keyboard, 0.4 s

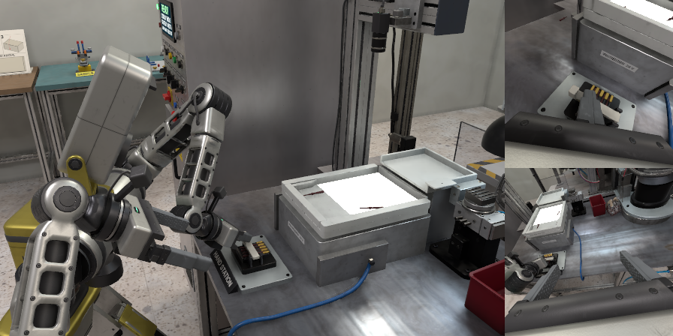R -108 408 591, 76 56 33, 40 0 -92, 110. L -32 644 954, 62 59 52, 64 0 -77, 0. Base. Camera 701, -1 43 90, 100 2 0

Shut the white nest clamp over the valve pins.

L> a1 w1 z40
